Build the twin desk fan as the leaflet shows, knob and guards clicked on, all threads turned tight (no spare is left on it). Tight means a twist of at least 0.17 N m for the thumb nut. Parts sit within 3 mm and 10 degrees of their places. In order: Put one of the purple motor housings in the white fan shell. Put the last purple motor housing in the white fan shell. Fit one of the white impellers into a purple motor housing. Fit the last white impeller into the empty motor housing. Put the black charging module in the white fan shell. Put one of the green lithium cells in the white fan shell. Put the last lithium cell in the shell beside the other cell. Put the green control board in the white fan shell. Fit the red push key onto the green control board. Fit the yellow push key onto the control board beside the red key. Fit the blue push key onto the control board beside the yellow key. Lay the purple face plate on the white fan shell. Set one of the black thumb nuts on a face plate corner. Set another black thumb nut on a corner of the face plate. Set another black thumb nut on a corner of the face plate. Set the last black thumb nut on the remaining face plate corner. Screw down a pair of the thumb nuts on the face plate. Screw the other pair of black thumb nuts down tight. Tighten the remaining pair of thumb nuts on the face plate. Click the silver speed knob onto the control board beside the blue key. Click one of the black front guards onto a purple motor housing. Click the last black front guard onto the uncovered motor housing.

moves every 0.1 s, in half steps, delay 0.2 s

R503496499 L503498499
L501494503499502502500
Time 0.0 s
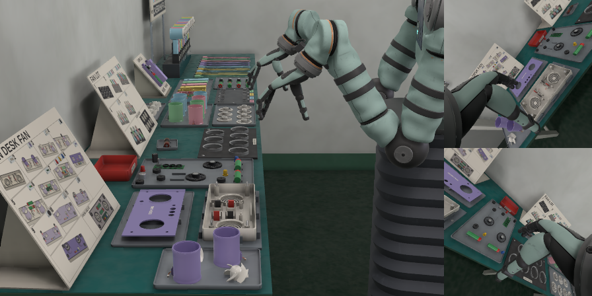C517 R528594692500600500403500522081t513490603i518589604m503590605e605599687 L530591596500600500597500478081t513510603i518411604m503410605e594604575

L494484515501508507500
L486466540504516513500e463494481
L481448564505528521500e438486468
L483436586502538528500e416476457
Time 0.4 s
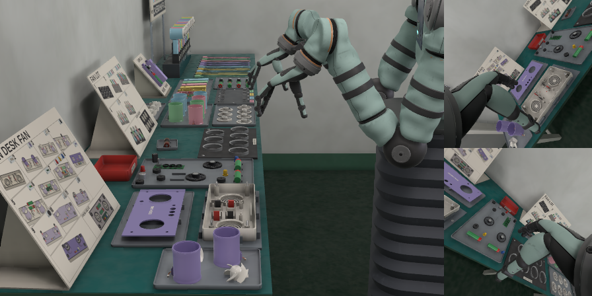C517 R528594692500600500403500523081t513490603i518589604m503590605e605599687 L528588601495600501596505471081t513510603i518411604m503410605e591603573

L493432602501548530500e394460448
L508438607497554528500e379440438
L519454599490556524500e370414434
L523478577481554515500e369384426
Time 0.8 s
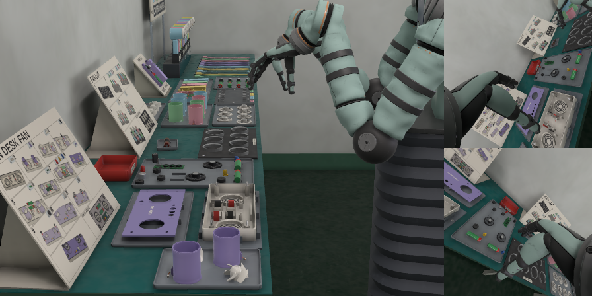C517 R528594692500600500403500523081t513490603i518589604m503590605e605599687 L526574622475597505578523441081t513510603i518411604m503410605e568595563

R503498499 L514502543474544507500e378356422
L495516502470528498500e398332419
L470518458468510493500e426316417
L446508421471490487500e457306417
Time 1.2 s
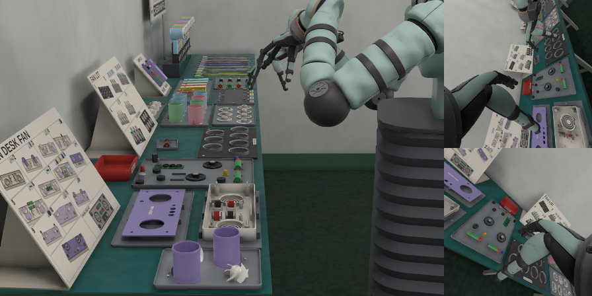C517 R528594692500600500403500523081t513490603i518589604m503590605e605599687 L528573633468595497555516418081t513510603i518411604m503410605e547574552

L429488392480470483500e491310417
L422462375491456482500e522324417
L428442369504446484500e548346424
L439430374515442488500e565376425
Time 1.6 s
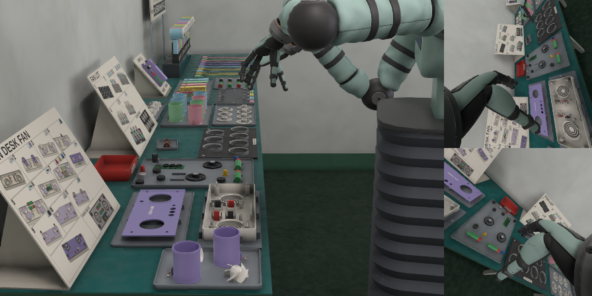C517 R528594692500600500403500523081t513490603i518589604m503590605e605599687 L515574614479595476565495425081t513510603i518411604m503410605e537534535

L450426387522444491500e571404435
L464430403528450494500e570428446
L477442423527458496500e561456455
L484452443524468497500e549474466
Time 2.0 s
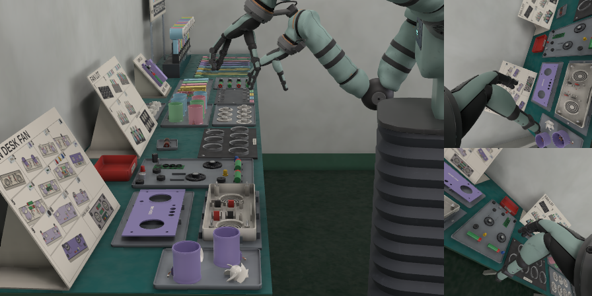C517 R528594692500600500403500523081t513490603i518589604m503590605e605599687 L502560588496599484590496457081t513510603i518411604m503410605e550506518

L491466464516480499500e533484479
L497482483509490500500e516492490
hold
hold
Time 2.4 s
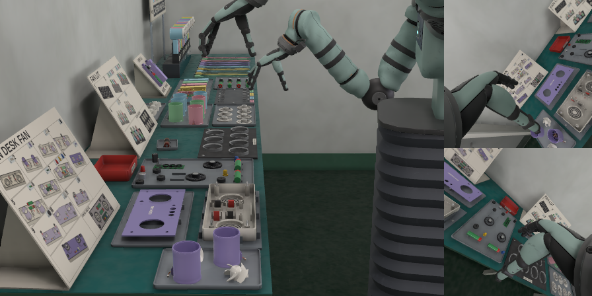C517 R528594692500600500403500523081t513490603i518589604m503590605e605599687 L499552576500600500597500477081t513510603i518411604m503410605e562498509

hold
hold
hold
hold
L504494502
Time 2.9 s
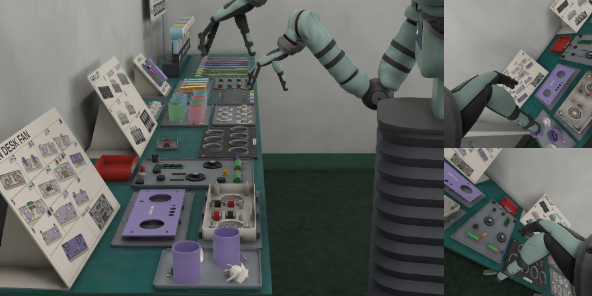C517 R528594692500600500403500523081t513490603i518589604m503590605e605599687 L499552577500600500597500477081t513510603i518411604m503410605e563498509

L505494503
L505494503
hold
hold
hold
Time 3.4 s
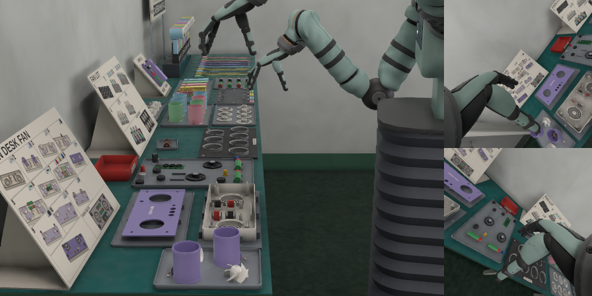C517 R528594692500600500403500523081t513490603i518589604m503590605e605599687 L499551577500600500597500477081t513510603i518411604m503410605e563498509

R502496501
R497492501503498504500
R488484501510494507500
R480474499518488514500e491494522
R472464497524482519500e489490530
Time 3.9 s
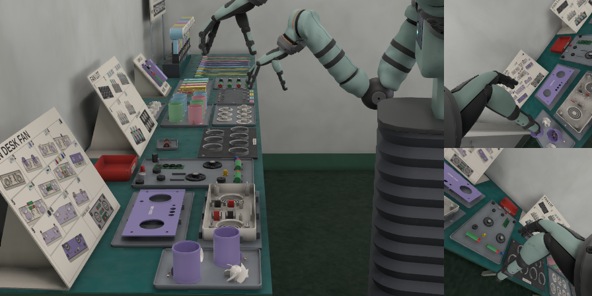C517 R527593692499600502402498521081t513490603i518589604m503590605e605599688 L499551577500600500597500477081t513510603i518411604m503410605e563498509

R464456495533478524500e486484540
R457446492542472528500e485478551
R454438488551466533500e483474559
R454430481560462537500e484468566
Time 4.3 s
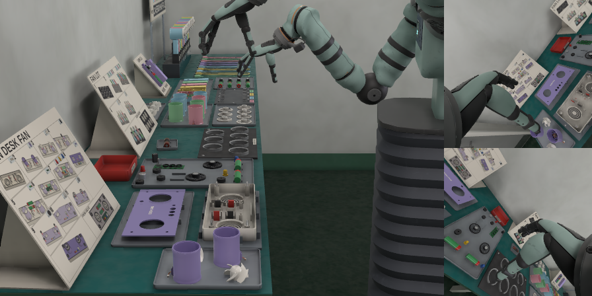C517 R517583691479594526402478501081t513490603i518589604m503590605e601595697 L499551577500600500597500477081t513510603i518411604m503410605e563498509

R456426473569456540500e486460571
R461426462582450542500e488450577
R469430451592446545500e491442583
R481440441601440545500e495432585
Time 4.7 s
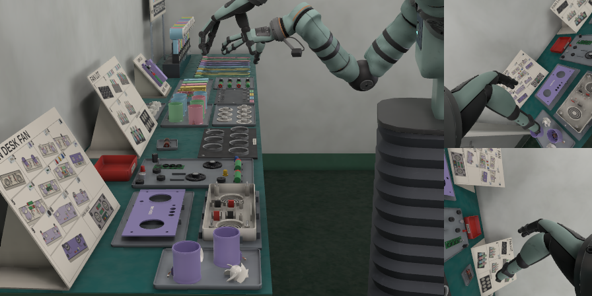C517 R507569687448567553415464461081t513490603i518589604m503590605e598589708 L499551577500600500597500477081t513510603i518411604m503410605e563498509

R496458433608436544500e501424586
R512480432617434544500e506416581
R521500441625436546500e509412574
R524510454628438548500e508414563
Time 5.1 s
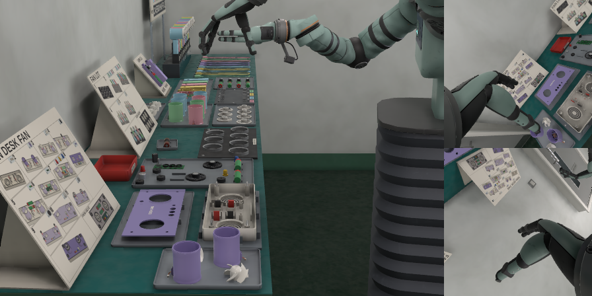C517 R502556673412499547453495412081t513490603i518589604m503590605e597575725 L499551577500600500597500477081t513510603i518411604m503410605e563498509

R523512469625444550500e507422548
R523512482617446557500e506428537
R530514490614444563500e505428530
R541516494614438567500e504422527
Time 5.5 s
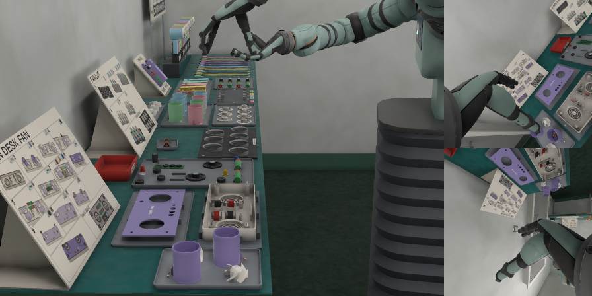C517 R507557661416450479478566428081t513490603i518589604m503590605e599558738 L499551577500600500597500477081t513510603i518411604m503410605e563498509

R555514499616428575500e500412522
R565516513622418583500e500398518
R566524543625412580500e502392510
R562528581625412568500e512394508
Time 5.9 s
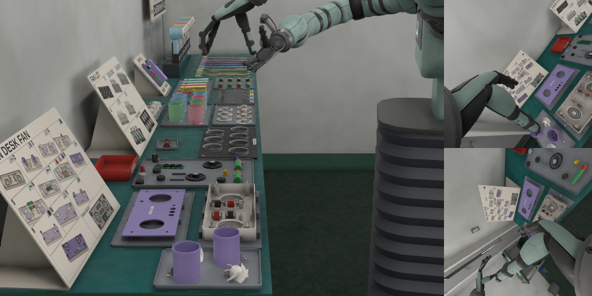C517 R521563659480479404448585492081t513490603i518589604m503590605e600536745 L499551577500600500597500477081t513510603i518411604m503410605e563498509

R552520619622416556500e521394502
R539504635613430542500e526402498
R522480624596452531500e528416494
R505462599578474527500e525428490
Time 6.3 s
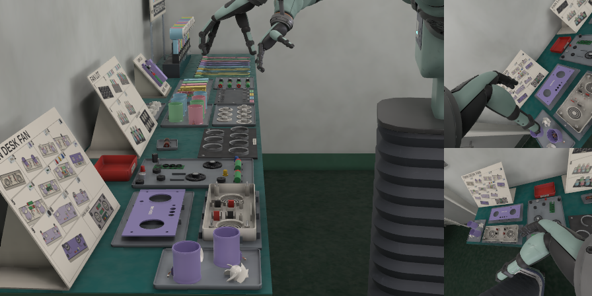C517 R533570682527565428414550513081t513490603i518589604m503590605e606513746 L499551577500600500597500477081t513510603i518411604m503410605e563498509

R494452578565486527500e523440489
R490444563556492526500e522452491
R491444552545496525500e524458492
R493448544537498524500e522468493
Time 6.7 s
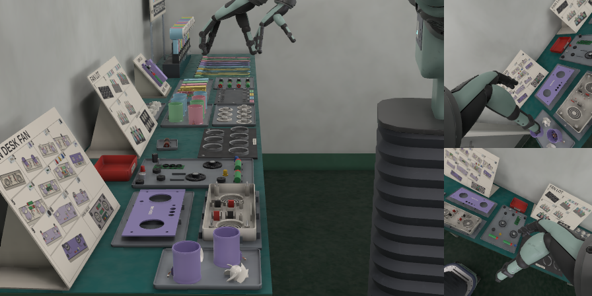C517 R533562703517595473405523520081t513490603i518589604m503590605e612500745 L499551577500600500597500477081t513510603i518411604m503410605e563498509

R496456534530500520500e518478496
R496464525523500516500e513482496
R498472517515500510500
R500482509509500505500
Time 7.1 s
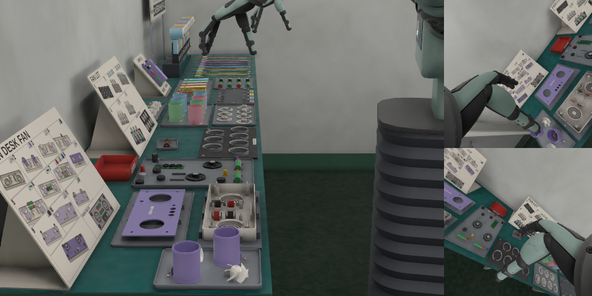C517 R531553711502600496403503523081t513490603i518589604m503590605e617495744 L499551577500600500597500477081t513510603i518411604m503410605e563498509

hold
R502496501502500501500
hold
hold
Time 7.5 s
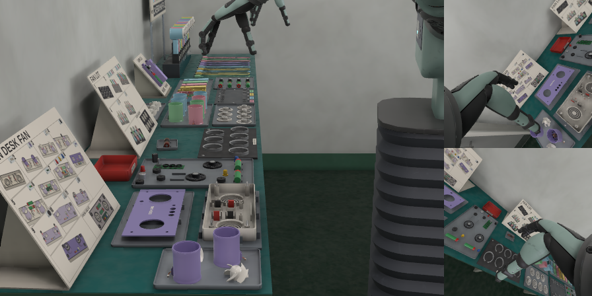C517 R530551713500600500403500523081t513490603i518589604m503590605e617494744 L499551577500600500597500477081t513510603i518411604m503410605e563498509

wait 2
R504496497
R505496498
hold
R503496499
hold
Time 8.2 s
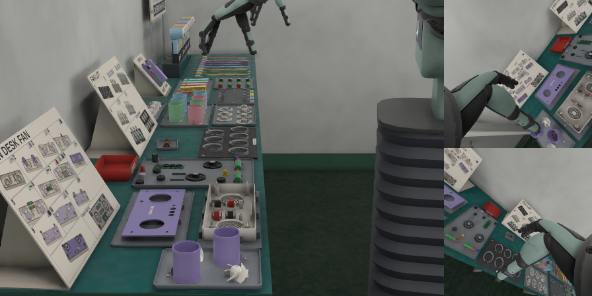C517 R531551713500600500403500523081t513490603i518589604m503590605e618494744 L499551577500600500597500477081t513510603i518411604m503410605e563498509

hold
R503500499 L503500499
R503506499e498514504 L503506499e496514500
R503516499e497532505 L502516501e494530499
R502526501e496544507 L500528500e492542498
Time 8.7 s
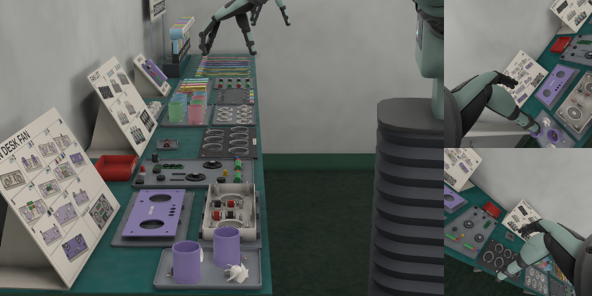C517 R531551713500600500403500523081t513490603i518589604m503590605e618494744 L499551577500600500597500477081t513510603i518411604m503410605e563498509

R500534500e496550507 L500534500e493550496
R500542500e496554507 L501540498e493552496
R502548501e495560509 L503548499e492556498
R503542499e496556507 L503544499500500500500e492554498
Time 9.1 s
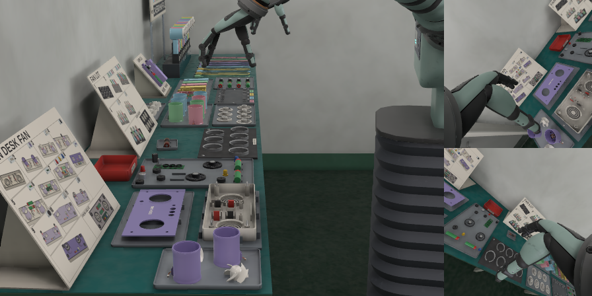C517 R531560713500600500403500523081t513490603i518589604m503590605e617505746 L499560577500600500597500477081t513510603i518411604m503410605e561509508

R503538499e495552506 L503538499e492550498
R503534499e495546504 L503534499e494544499
R503534499e495546504 L503534499e494546499
R503538499e495552506 L502538501e491550500
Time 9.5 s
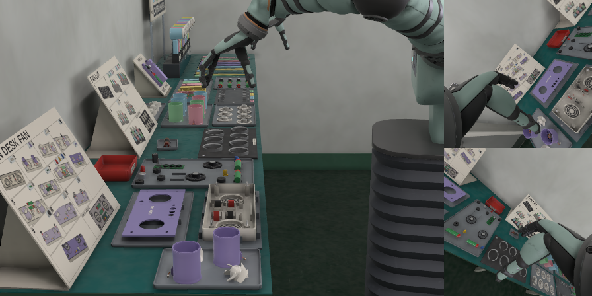C517 R531569713500600500403500523081t513490603i518589604m503590605e616515747 L499569577500600500597500477081t513510603i518411604m503410605e560518507

R500540500e493552505 L502540501e491550500
R500540500498500499500e493552505 L503540499498500499500e492550498
R503540499e495552506 L501542498e492552498
R503542499e495554506 L500542500e492552498
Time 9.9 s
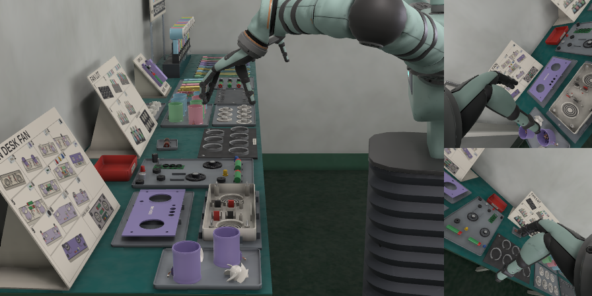C517 R530578713500600500403500523081t513490603i518589604m503590605e616525748 L499578577500600500597500477081t513510603i518411604m503410605e559529507

R503542499e492554507 L503540499e492552498
R503536499e493550505 L503536499e493548496
R503536499e493548505 L503536499e492546498
R502536501e493548505 L503536499e492546498
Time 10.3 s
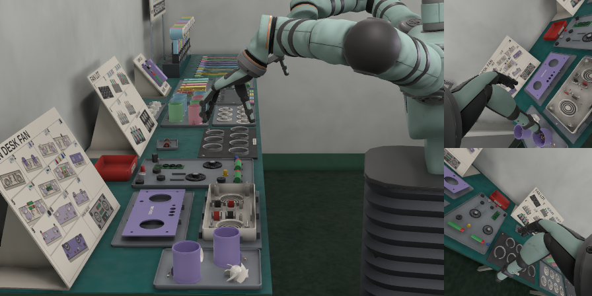C517 R530588713501600499403501523081t513490603i518589604m503590605e615537750 L499588577501600499597499477081t513510603i518411604m503410605e557540506

R502534501e493548505 L502534501e492546498
R503538499e490552506 L502536501e492548498
R503536499e493550505 L503536499e492546498
R503536499e493548505 L503538499e492548498
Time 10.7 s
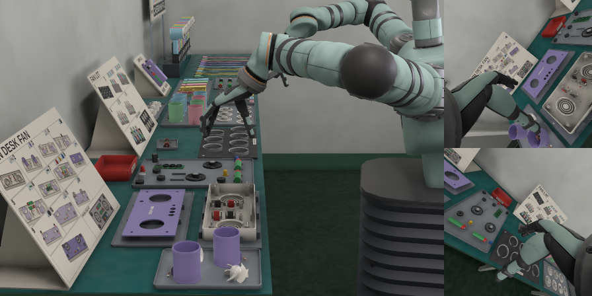C517 R530598713501600500403501523081t513490603i518589604m503590605e614551752 L499598577501600499597499477081t513510603i518411604m503410605e556553505

R503536499e493550505 L503536499e492550498
R503534499e492554507 L503534499e492550498
R503530499e492552507 L503530499e492548498
R504522500e494546504 L504522500e495544497
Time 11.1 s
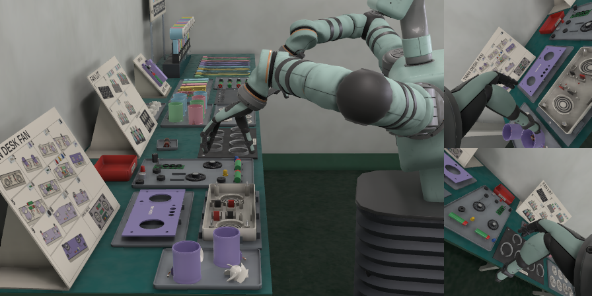C517 R530606713501600500403501523081t513490603i518589604m503590605e613562753 L499606577501600499597499477081t513510603i518411604m503410605e555563504

R504514500e495536504 L504512500502500501500e496534498
R504504500502500501500e496520503 L505502498e498516499
R504496500 Le497504501
hold
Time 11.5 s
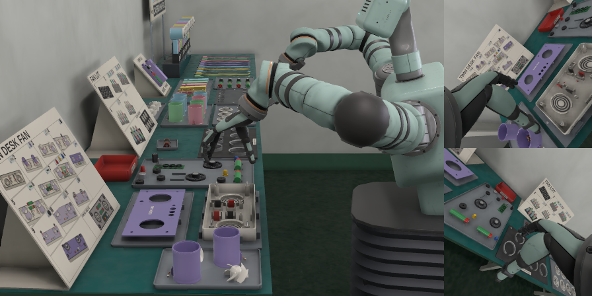C517 R531610713500600500403500523081t513490603i518589604m503590605e613569754 L499610577500600500597500477081t513510603i518411604m503410605e554570504

hold
hold
hold
R501500498 B502504508
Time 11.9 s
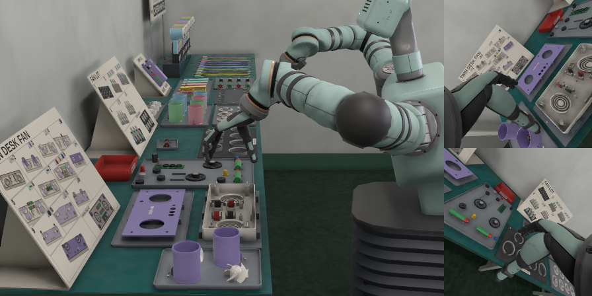C517 R531609713500600500403500523081t513490603i518589604m503590605e613569754 L500609577500600500597500477081t513510603i518411604m503410605e555570504

B506511525
B510518542
B512523551
B511523550
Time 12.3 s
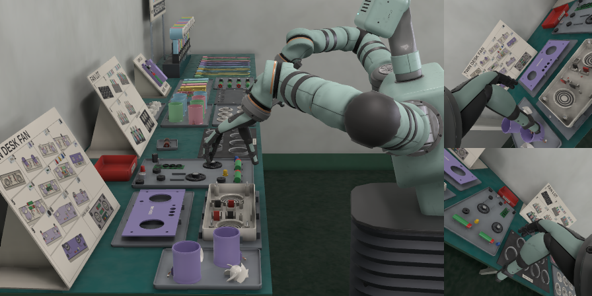C517 R525610706500600500402500518081t513490603i518589604m503590605e607569751 L500609569500600500598500482081t513510603i518411604m503410605e557570499

B509518541
B506510523
hold
hold
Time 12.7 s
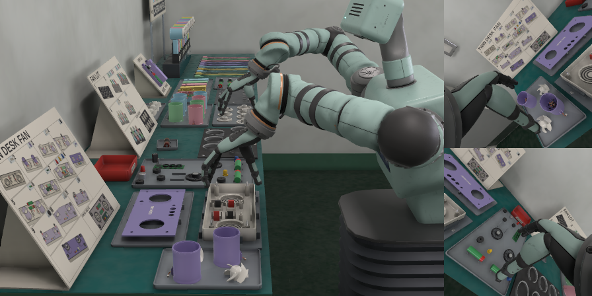C517 R506609680500600501400500504081t513490603i518589604m503590605e580569738 L501610541500600501600500496081t513510603i518411604m503410605e569570481

hold
hold
hold
hold
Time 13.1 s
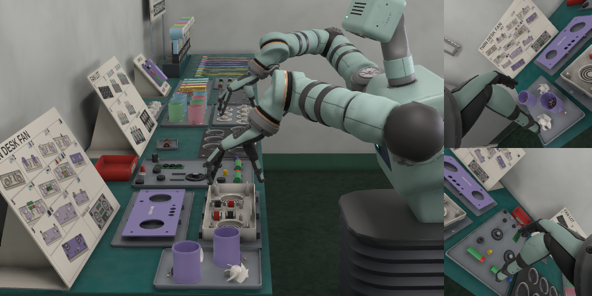C517 R507610682500600500400500504081t513490603i518589604m503590605e579569738 L501610543500600500600500496081t513510603i518411604m503410605e569570481

hold
hold
hold
hold
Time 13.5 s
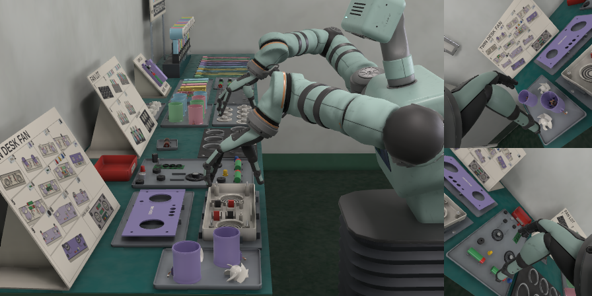C517 R507610682500600500400500504081t513490603i518589604m503590605e579569737 L501610543500600500600500496081t513510603i518411604m503410605e569570481

hold
hold
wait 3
Lm500501500
Li499500500m500513500
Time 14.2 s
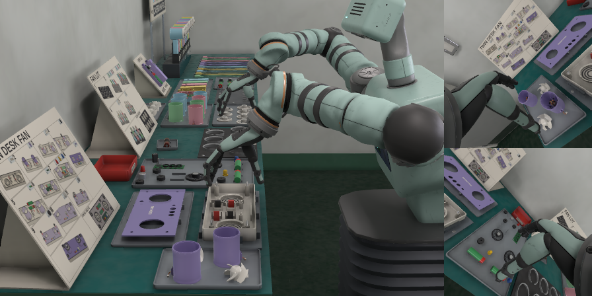C517 R507610682500600500400500504081t513490603i518589604m503590605e579569738 L501610543500600500600500496081t513510603i518411604m503410605e569570481

Li497500500m500540488
Li496500500m501546471
Li496500500m502534461
Lm502515470
hold
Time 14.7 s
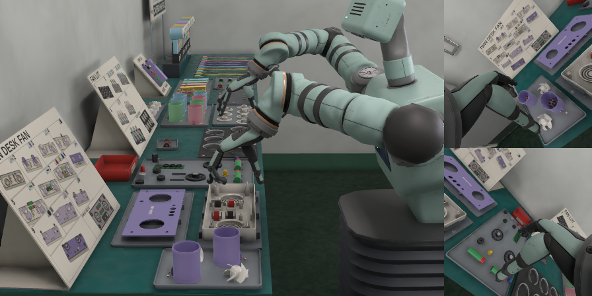C517 R507610682500600500400500504081t513490603i518589604m503590605e579569738 L501610543500600500600500496068t513510603i515411604m504449593e569570481

Lm500501495
hold
Rm500499500
Ri499500500m500487500
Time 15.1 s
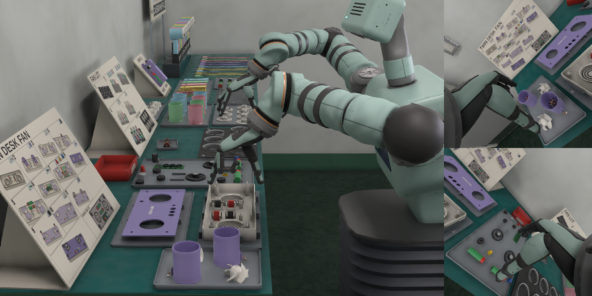C517 R507610682500600500400500504081t513490603i518589604m503590605e579569738 L501610543500600500600500496060t513511603i513412604m505463563e569570481

Ri497500500m500460488
Ri496500500m501454471
Ri496500500m502466461
Rm502485470
hold
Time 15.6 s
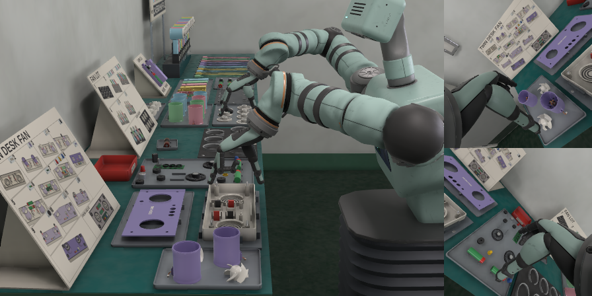C517 R507610682500600500400500504068t513490603i515589604m504551593e579569738 L501610543500600500600500496060t513511603i513412604m505463563e569570481

Rm500499495
hold
R495504502t500505501i500494501 L496506507t500495501i500505501
R478520507t500511501i500489501 L485522521t500489501
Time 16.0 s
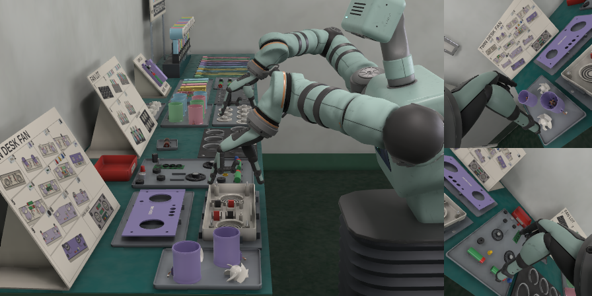C517 R507610682500600500400500504060t513489603i513588604m505537563e579569738 L501610543500600500600500496060t513511603i513412604m505463563e569570481

R458538512t500513501i500488500 L479542528t500492501i500505501
R437556517t500512500i500492499 L481560524t500495500i500501499
R443558516t500511500i500492499 L490572515i500499499
R467546508t500512500i500489500 L499574506i500497498
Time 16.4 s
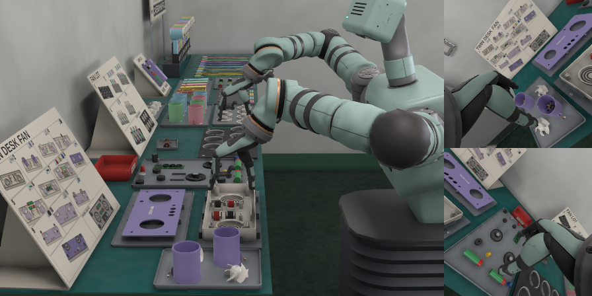C517 R502615683500600500400500504045t513499605i513576606m505537563e576571737 L498615546500600500600500496047t513502605i513421607m505463563e563573482

R490524502t500512500i500488500 L504564500i500497498
R500508500t500510500i500495500 L505548498i500497498
Ri500495500 L504530500t500497501i500494499
Rt500502500i500496500 L502512501t500488501i500504501m500500498
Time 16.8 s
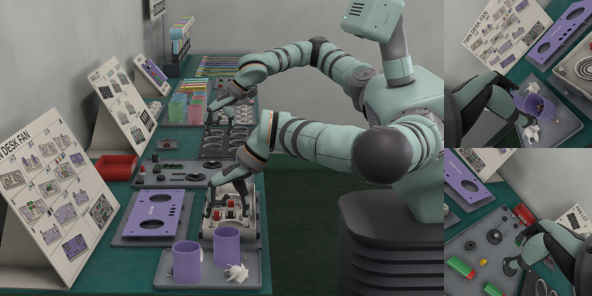C517 R493625686500600500400500504022t513515605i513563605m505537563e570576737 L497632548500600500600500496045t513500604i513423607m505463563e558580483

Rt500501500i500497500 Lt499500500i500497498m500500499
Rt500510498i501489498m500500498 Lt500503499i500497498
Rt500503499i500497499m500500499 Li500495498m500500501
Rt500499500i500502500 Li500496498
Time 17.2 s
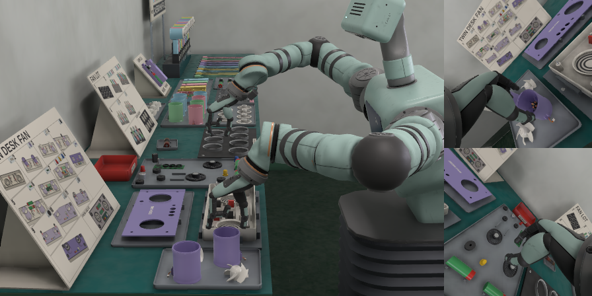C517 R493625686500600500400500504016t513519605i513559605m505537563e570576737 L497636548500600500600500496040t513496605i513424607m505463562e558581483

Ri499505501m500500501 Li500497498
Li500497498
Lt500491501i500501500m500500499
Lt500501500i500494498m501500500
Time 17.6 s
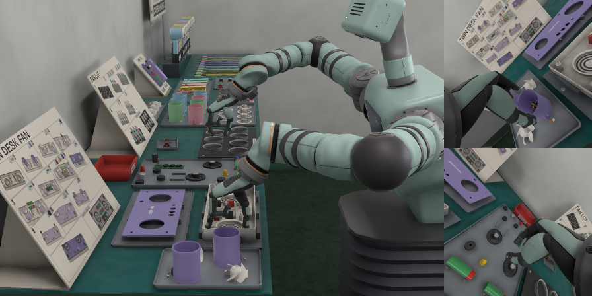C517 R493625686500600500400500504014t513521604i513558605m505537562e570576737 L497635548500600500600500496044t513499604i513423607m505463562e558581483

Li500495498m500500501
L501496498i500495498m500500501
Li500497498
L501498498i500497498
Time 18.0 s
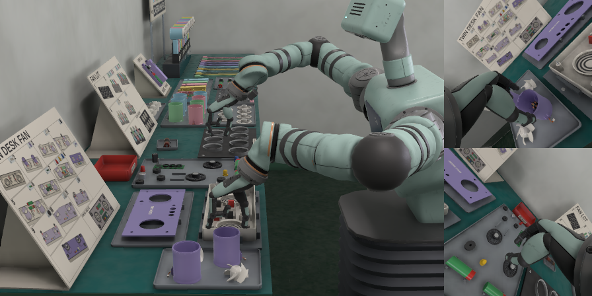C517 R493625686500600500400500504015t513520604i513559605m505537562e570576737 L497635548500600500600500496042t513498605i513423607m506463562e558581483

Li500496498
Lt500496501m500500499
Lt500485501i500506501m500500498
Lt501476499i501517501m500500497
Lt501475497i501521500m500500497
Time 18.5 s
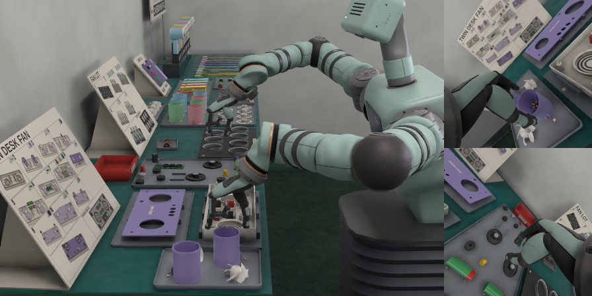C517 R493625686500600500400500504015t513520604i513559605m505537562e570576737 L497636548500600500600500496042t513498605i513423607m505463562e558581483

Lt499513499i499487497m500500502
Lt499520500i499484497
L504502502t499501500i499502498m500500502
L504514502t500495500i500507499
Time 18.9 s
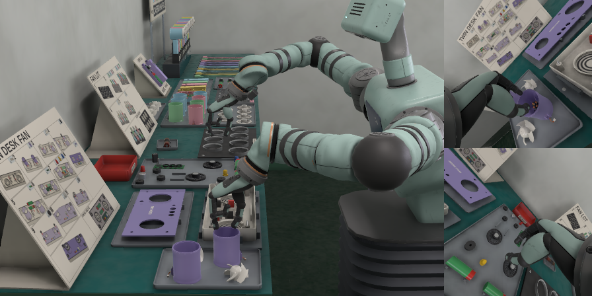C517 R493625686500600500400500504015t513520604i513559605m505537562e570576737 L497636548500600500600500496017t514480604i514437608m505463560e558581483

L503524499t500499500i500502499
L501524498t500511500i500490499
L503528499t500498500i500504500
R499498497500498500500 Lt500497500i500505500
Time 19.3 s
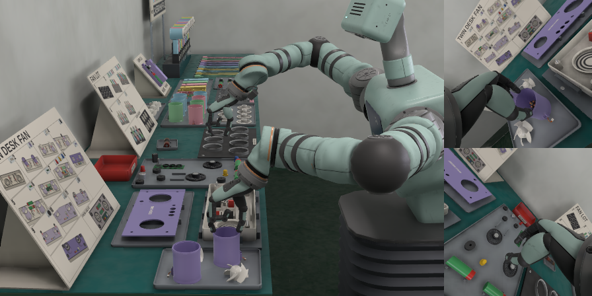C517 R493625686500600500400500504015t513520604i513559605m505537562e570576737 L497638548500600500600500496026t513487605i513434605m505463562e558583483

R497498496 L500526496i500499500
R497498496500500500500
Lt502496501
Li501500500
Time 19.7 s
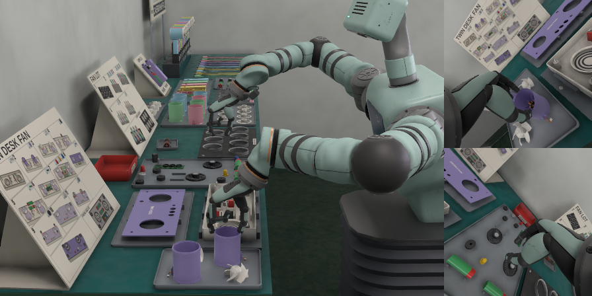C517 R493625686500600500400500503015t513520604i513559605m505537562e570576737 L497638549501600500600499496029t511488604i512430605m505463562e557583483

hold
Li501500500
hold
Lt502499501i500503500
Lt502495500i500508500m500500498
Lt502491500i500512500m500500497
hold
Lt502490500m500500497
hold
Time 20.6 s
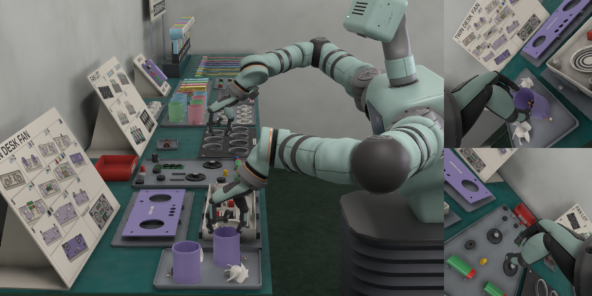C517 R493625686500600500400500504015t513520604i513559605m505537562e570576737 L497639549502600500600498496028t511486603i513428605m505463561e557583483

Lm500500497
hold
Lt502492500i501508500
Lt500497500i500503500m500500501
Lt500501500i500499500
Lt500502500i500499500
Lt500502501i500498500
